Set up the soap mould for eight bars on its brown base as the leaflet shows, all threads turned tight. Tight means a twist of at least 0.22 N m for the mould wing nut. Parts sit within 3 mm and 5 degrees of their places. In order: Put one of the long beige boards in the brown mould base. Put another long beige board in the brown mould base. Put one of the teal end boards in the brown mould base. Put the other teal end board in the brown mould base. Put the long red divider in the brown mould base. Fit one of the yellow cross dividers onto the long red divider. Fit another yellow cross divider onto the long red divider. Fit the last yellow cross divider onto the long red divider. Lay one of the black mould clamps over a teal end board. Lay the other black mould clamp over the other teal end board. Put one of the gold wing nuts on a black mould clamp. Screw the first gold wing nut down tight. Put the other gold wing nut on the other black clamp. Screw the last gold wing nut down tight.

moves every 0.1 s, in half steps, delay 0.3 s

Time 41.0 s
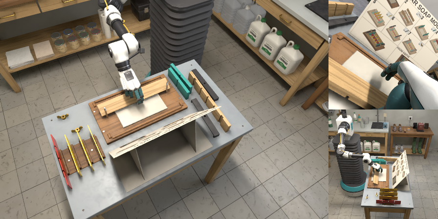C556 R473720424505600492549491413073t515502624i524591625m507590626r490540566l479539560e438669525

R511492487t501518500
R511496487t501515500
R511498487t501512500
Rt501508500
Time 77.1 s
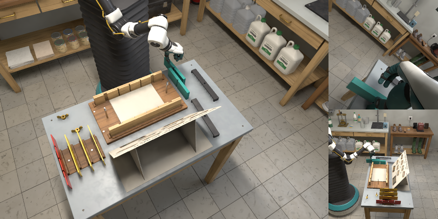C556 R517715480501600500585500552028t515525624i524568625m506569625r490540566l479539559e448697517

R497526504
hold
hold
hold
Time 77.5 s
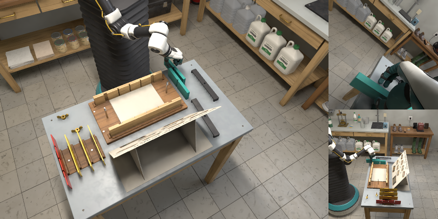C556 R517725480500600501585500552028t515525624i524568625m506569625r490540566l479539559e446699518

Rt500504500i500495500m500496500
hold
Ri500495500m500496500
Rt500503500i500495500m500496500
Rt500503500i500495500m500496500
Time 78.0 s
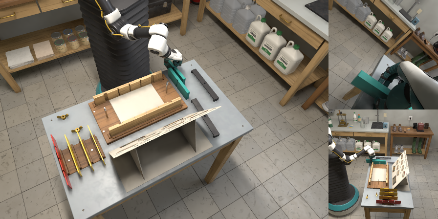C556 R516726480500600500585500552027t515526624i524568625m506568625r490540566l479539559e445699518

Rt500503500i500495500m500496500
Rt500503500i500495500m500496500
Rt500504500i500499500m500496500
Rt500499500m500496500
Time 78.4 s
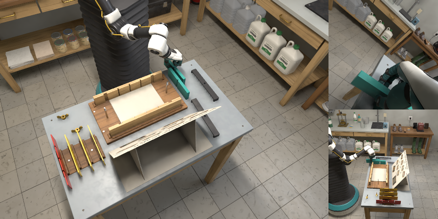C556 R516726480500600500585500552017t515530624i524561625m506563625r490540566l479539559e445699519

Rt500504499i499496499m500499499
Rt501512496i498492497m500495497r500500498l500500498
Rt502522493i498489496m500492496r500500497
R501486502t503523492i498489496m500491496l501500497
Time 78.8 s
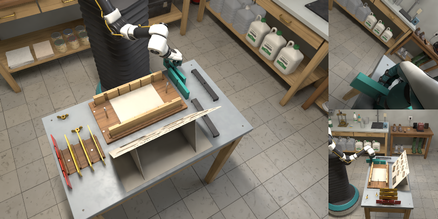C556 R516726480500600500585500552013t515531625i524559626m506559626r490540566l479539559e445699519

R501464502i498489496m499491496r500500497
R501444502i497488496m499490496r500500497l501501497
R501436502m499490495
R501432497500502500500r500500497l500500498
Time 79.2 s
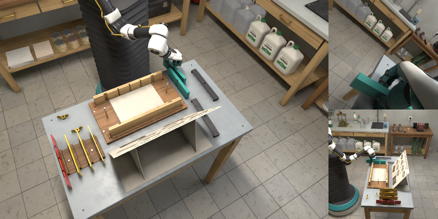C556 R516726480500600500585500552010t515533624i524557625m507559625r490540563l479539557e445699518

R505426488500504500500l500500498
R507424471500508500500r500501497l500500498
R507426448500512500500
R495438427500512500500
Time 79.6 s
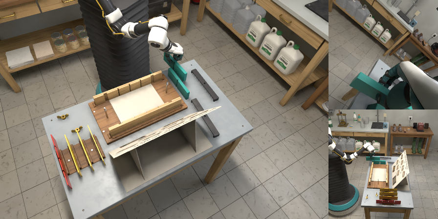C556 R517714479500600500585500552010t515533624i523557626m506558625r490540560l479540554e448697516

R475456415500508500500r499501498l500501499
R455472413
R442480413
R436486419499498498500
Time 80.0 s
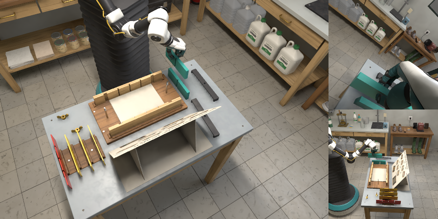C556 R518700469500600500589500546010t515533624i523557626m506558625r490541558l479540552e451690505

R435492422501496497500r500501499l500501499
R442500434504494491500
R453512446511496482500
R467520466516498475500
